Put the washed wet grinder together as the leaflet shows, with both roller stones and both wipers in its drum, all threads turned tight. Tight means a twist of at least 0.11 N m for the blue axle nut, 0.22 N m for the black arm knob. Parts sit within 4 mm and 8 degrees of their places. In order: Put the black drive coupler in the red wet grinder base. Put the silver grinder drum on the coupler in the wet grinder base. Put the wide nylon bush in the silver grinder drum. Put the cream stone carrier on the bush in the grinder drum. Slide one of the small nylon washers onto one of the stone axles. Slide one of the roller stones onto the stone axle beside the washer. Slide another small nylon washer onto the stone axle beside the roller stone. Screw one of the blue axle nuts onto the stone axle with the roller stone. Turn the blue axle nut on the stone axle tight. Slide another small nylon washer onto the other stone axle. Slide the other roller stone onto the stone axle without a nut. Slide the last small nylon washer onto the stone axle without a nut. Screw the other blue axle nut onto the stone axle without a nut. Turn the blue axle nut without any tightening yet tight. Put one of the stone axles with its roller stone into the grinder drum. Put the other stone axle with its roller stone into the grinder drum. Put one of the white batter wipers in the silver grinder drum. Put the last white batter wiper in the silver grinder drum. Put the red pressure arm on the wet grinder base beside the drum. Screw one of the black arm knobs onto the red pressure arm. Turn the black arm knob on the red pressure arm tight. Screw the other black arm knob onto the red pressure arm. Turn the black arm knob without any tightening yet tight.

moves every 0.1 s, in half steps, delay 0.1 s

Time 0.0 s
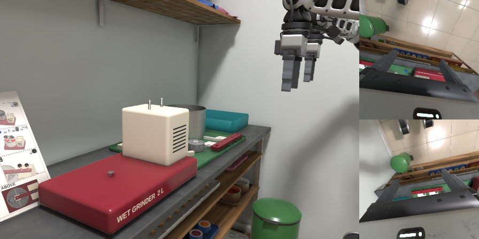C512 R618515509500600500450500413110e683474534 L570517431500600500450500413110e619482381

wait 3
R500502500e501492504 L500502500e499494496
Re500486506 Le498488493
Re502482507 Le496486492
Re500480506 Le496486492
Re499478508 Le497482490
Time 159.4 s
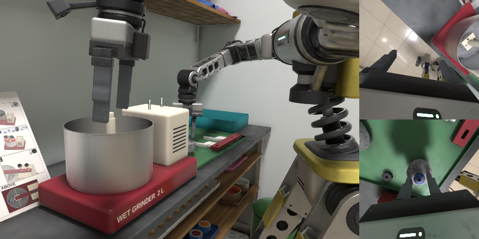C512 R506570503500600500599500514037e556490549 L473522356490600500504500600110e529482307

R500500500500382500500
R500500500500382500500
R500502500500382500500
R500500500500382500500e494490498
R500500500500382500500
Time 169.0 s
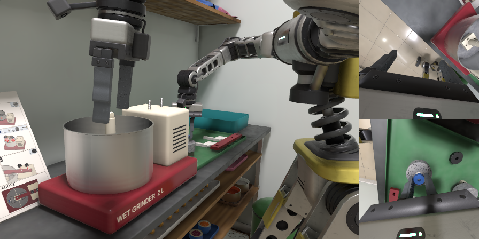C512 R506571503500600500401500514026e553487549 L473522356490600500504500600110e529482307

R499508502499612502500
R499508502500612500500
R499508502500610500500
R501508503499610502500
R502508501499610502500e504504501
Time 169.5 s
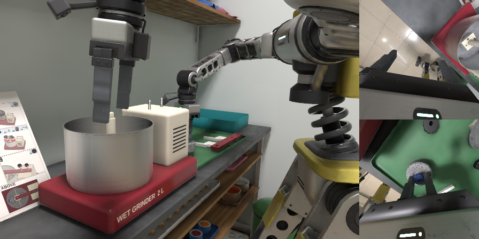C512 R506571503501600500460500592026e554489549 L473522356490600500504500600110e529482307

R500508500500610500500e500504500
R500508500501610498500e498506499
R501508503500610500500e502504501
R502508501500610500500
R502508501500612500500
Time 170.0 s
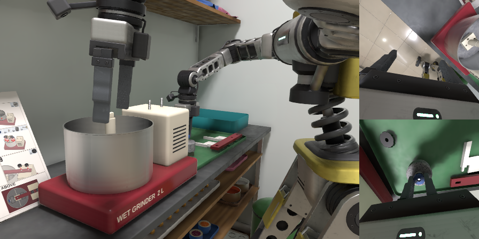C512 R506571503500600500557500582026e555489549 L473522356490600500504500600110e529482307

R500508500501612498500
R500508500501610498500
R502508501500602500500e500502500
R502508501500564500500e500500500
R502508501498524499500
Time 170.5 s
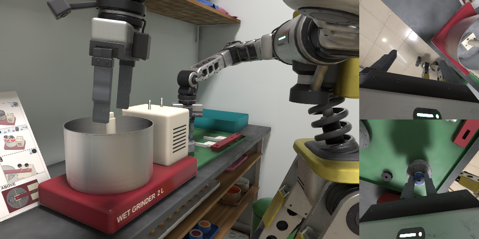C512 R506571503500600500600500500026e555491549 L473522356490600500504500600110e529482307

hold
hold
R500504500
R500500500500500500511
hold
hold
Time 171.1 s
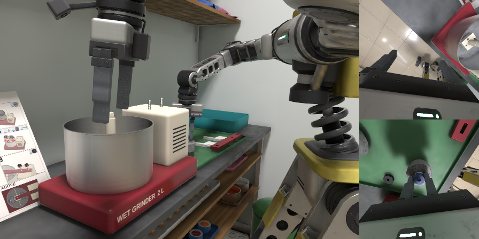C512 R506571503500600500600500496037e556491549 L473522356490600500504500600110e529482307

hold
R500500500500492500500
R500500500500450500500
R500500500500406500500
R500500500500386500500
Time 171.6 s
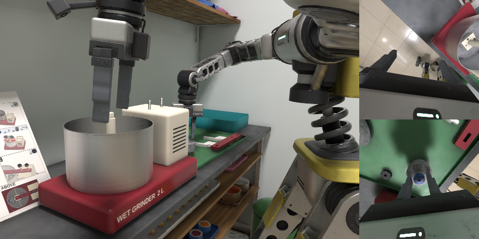C512 R506571503500600500598500521037e556491549 L473522356490600500504500600110e529482307

R499500502500382500500e494490498
R500500500500382500500
R500500500500382500500
R502500501500380500500
R500500500500380500500
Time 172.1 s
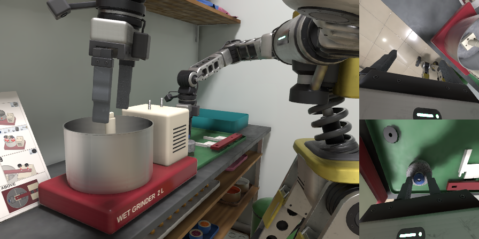C512 R506571503500600500525500597037e555490549 L473522356490600500504500600110e529482307

R500500500500382500500e494490498
R500500500500382500500
R500500500500382500500
R500500500500382500500
R500500500500382500500e496494499
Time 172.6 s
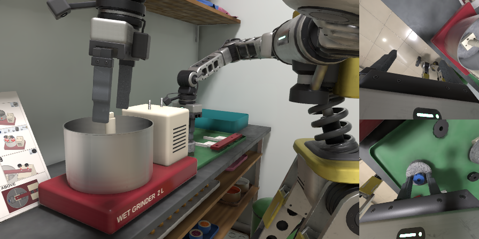C512 R506571503500600500424500565037e555488549 L473522356490600500504500600110e529482307

R500500500500382500500
R500500500500380500500
R500500500500380500500e494490498
R500500500500382500500
R500500500500382500500
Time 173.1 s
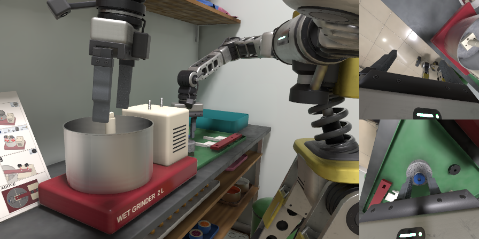C512 R506571503500600500408500461037e554487549 L473522356490600500504500600110e529482307

R500502500500382500500
R500500500500382500500
R500500500500382500500e494492498
R500500500500390500463
R500500500500430500500
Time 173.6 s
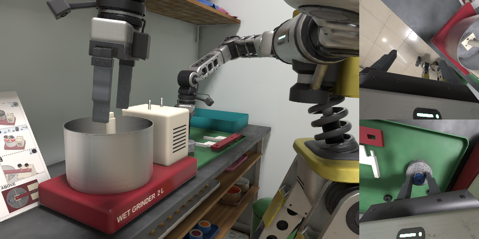C512 R506571503500600500493500400036e553485549 L473522356490600500504500600110e529482307

hold
hold
R500500500500508500500
R500504500500544500500
R500508500500586500500
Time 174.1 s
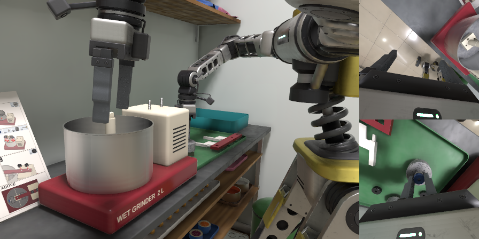C512 R506571503500600500508500400026e553485549 L473522356490600500504500600110e530482307

R500508500500606500500e496506499
R500508500498610499500e498502499
R500508500498610499500
R500508500498610499500
R500508500500610500500
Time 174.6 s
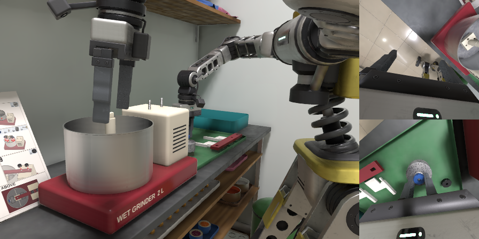C512 R506571503500600500422500438026e553486549 L473522356490600500504500600110e529482307

R500508500500610500500
R500508500499610502500e500502500
R500508500499610502500
R500508500500610500500
R499508502499610502500
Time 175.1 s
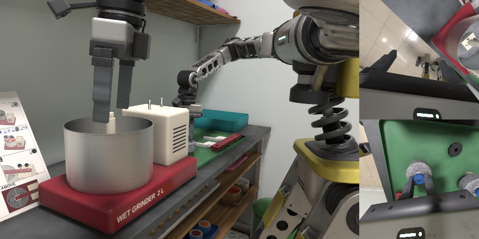C512 R506571503500600501406500534026e554487549 L473522356490600500504500600110e529482307

R499508502499610502500
R499508502500612500500
R499508502500612500500e500504500
R499508502500610500500e500502500
R500508500500610500500e500502500
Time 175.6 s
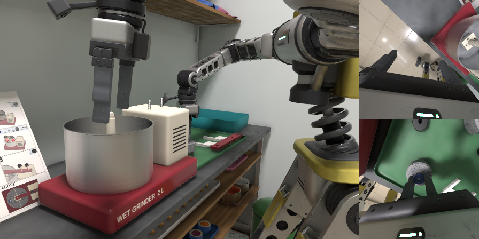C512 R507571503500600500480500598026e555489549 L473522356490600500504500600110e529482307

R499508502502610501500
R499508502502610501500
R499508502500610500500
R499508502500610500500
R499508502500610500500
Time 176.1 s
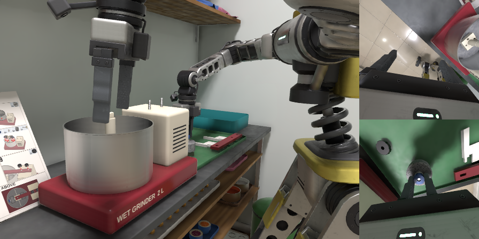C512 R506571503500600500573500568026e555491549 L473522356490600500504500600110e529482307

R499508502500612500500e500502500
R499508502502604501500
R499508502502564501500
R499508502500524500500
hold
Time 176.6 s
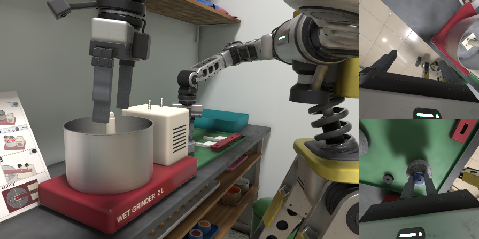C512 R506571503500600500600500496026e556492549 L473522356490600500504500600110e529482307

hold
R499504502
R499502502500500500511
R499500502
hold
R500500500
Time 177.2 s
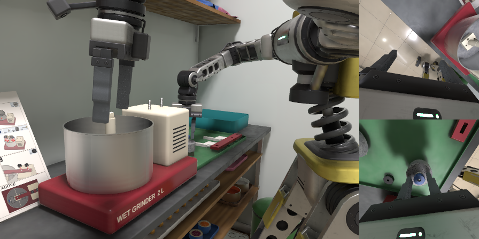C512 R506571503500600500600500495037e556492549 L473522356490600500504500600110e529482307

R500500500500490500500
R500500500500450500500
R500500500500406500500
R500500500500386500500e494492498
R500500500500382500500
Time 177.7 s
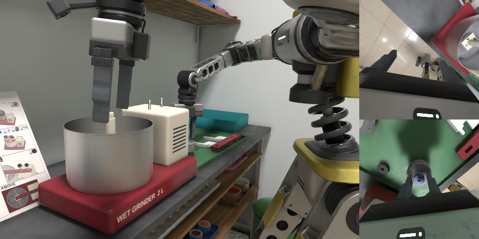C512 R507571503500600500591500541037e556492549 L473522356490600500504500600110e529482307

R498500499500382500500
R500500500500382500500
R500500500500382500500e496494499
R502500501500380500500
R500500500500380500500
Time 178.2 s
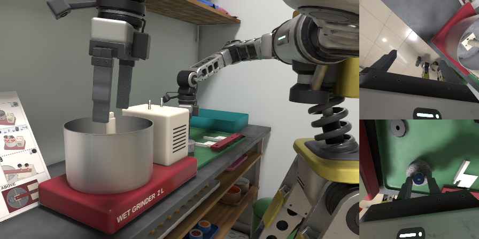C512 R506571503500600500504500600037e555490549 L473522356490600500504500600110e529482307

R500500500500382500500e496494499
R500500500500382500500
R501500498500382500500
R500500500498382499500e496492499
R500500500498382499500
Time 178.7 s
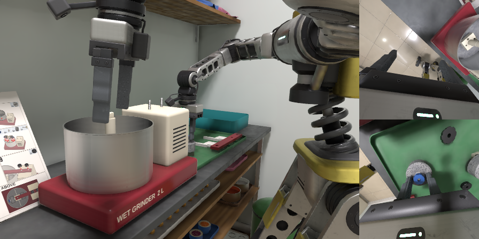C512 R507571503500600500412500547037e554489549 L473522356490600500504500600110e529482307

R500500500500382500500
R500500500500382500500e496494499
R499500502500380500500
R500500500500380500500
R500500500500382500500e494492498
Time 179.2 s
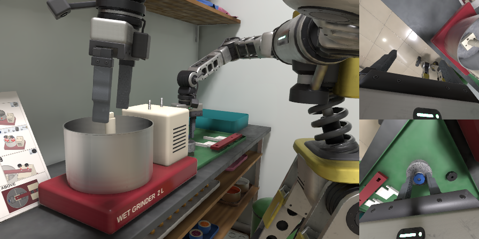C512 R506571503500600500419500442037e554487549 L473522356490600500504500600110e529482307

R500500500500382500500
R500500500500382500500
R500500500500390500463
R500500500500430500500
hold
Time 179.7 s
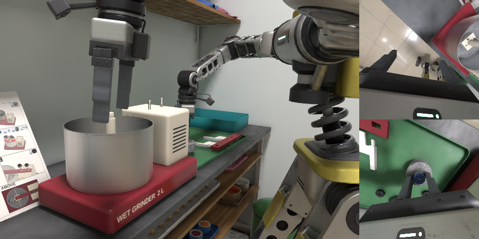C512 R506571503500600500509500400027e553486549 L473522356490600500504500600110e529482307

hold
R500502500500508500500
R500504500500546500500e496498501
R500508500498590499500
R500508500498610499500
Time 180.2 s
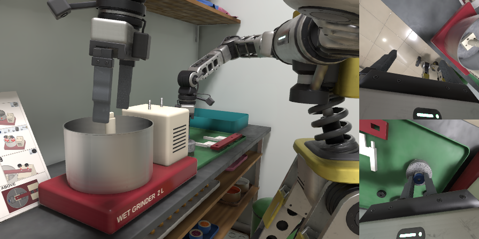C512 R506571503500600501490500400026e553485549 L473522356490600500504500600110e529482307

R500508500498614499500
R500508500500616500500e500508500
R500508500500616500500e500506500
R500508500499614502500e502504501
R500508500499614502500e504508501
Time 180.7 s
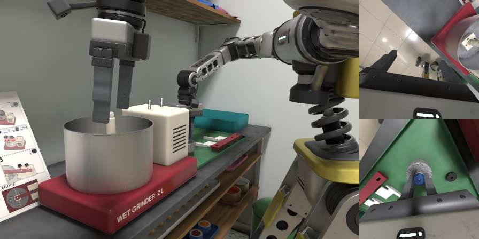C512 R506571503500600501409501460026e553487549 L473522356490600500504500600110e529482307

R500508500499616502500e502506501
R499508502499616502500
R499508502499614502500
R499508502499616502500
R499508502499616502500
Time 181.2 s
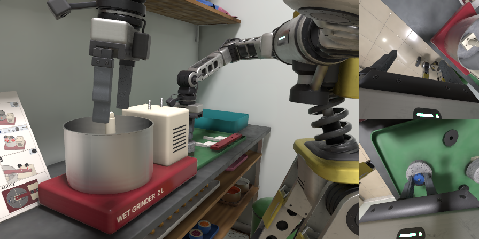C512 R506571503501600500420500560026e554488549 L473522356490600500504500600110e529482307

R499508502500614500500e500502500
R500508500500614500500
R500508500502616501500
R499508502502616501500
R499508502500616500500
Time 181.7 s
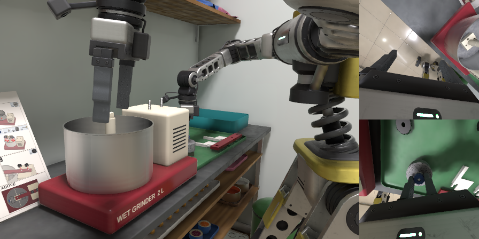C512 R506571503500600500514500599026e555490549 L473522356490600500504500600110e529482307

R499508502500616500500e502506501
R500508500500614500500e502506501
R500508500500614500500e500504500
R500508500500616500500
R500508500500616500500
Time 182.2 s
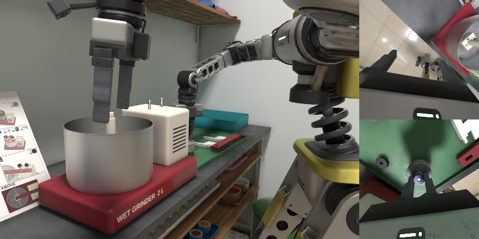C512 R506571503500600500593500536026e556491549 L473522356490600500504500600110e529482307

R500508500500606500500
R500508500500568500500
hold
hold
hold
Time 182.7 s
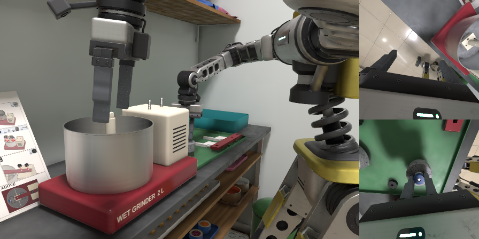C512 R506571503500600500597500475026e556493549 L473522356490600500504500600110e529482307

R500500500
hold
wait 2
R500500500500500500510
hold
hold
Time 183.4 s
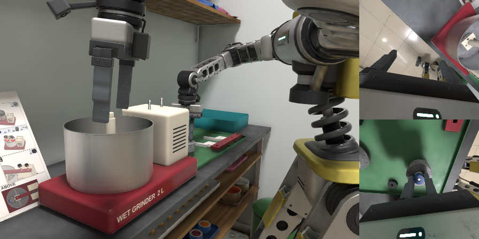C512 R506571503500600500597500475031e556493549 L473522356490600500504500600110e529482307

hold
R499494502
R499478502
R493466508500492500500
R478466520500476500500
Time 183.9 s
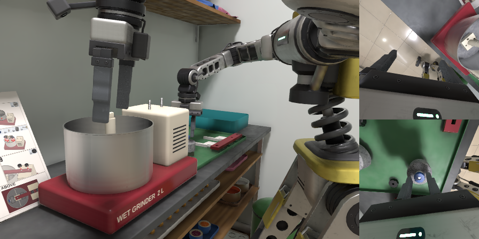C512 R506568503500600500597500476036e557492550 L473522356490600500504500600110e529482307

R464474532500460500500
R451486542500444500500
R444494552500434500508
R441496556500430500500
R441496556500430500500
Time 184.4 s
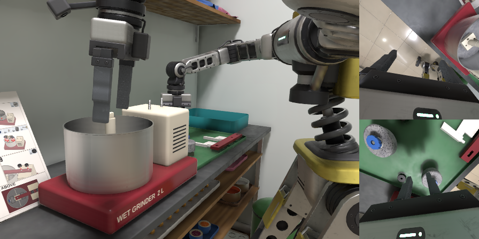C512 R494563514500600500597500523045e555490549 L473522356490600500504500600110e529482307

R441496556500430500500
R444496552502432501500e467496484
R447496549501436503500e467492484
R454496541499446502500e476498485
R468498531500460500500
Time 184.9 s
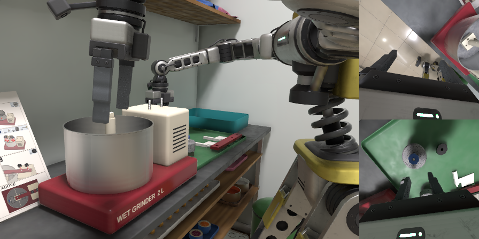C512 R479562528500600500566500575044e547489545 L473522356490600500504500600110e529482307

R481500519502476501500
R491502507502490501500
hold
hold
R489518509
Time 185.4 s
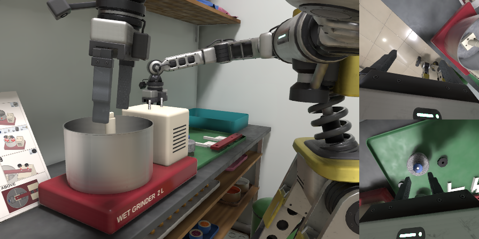C512 R475562531500600500554500584044e544490543 L473522356490600500504500600110e530481307

R478538514
R484546509
R494542504
R497524501
hold
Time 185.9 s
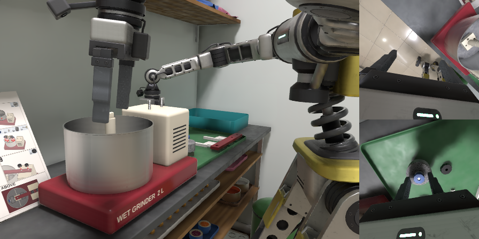C512 R472571533501600500554500584044e540494540 L473522356490600500504500600110e530481307

hold
R500500500499500502460
R499500502499500502460
R500500500500500500474
hold
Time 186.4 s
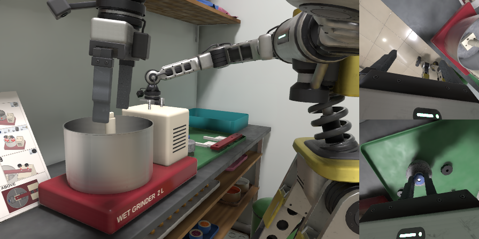C512 R472571533500600500554500584026e540495540 L473522356490600500504500600110e530481307

hold
hold
R501478498 L504498514503492497460
R505454493497498501500 L508494530505484493460
R512428472490494505500 L515490550508474488460
R526414450483490507500 L518488565513466486462
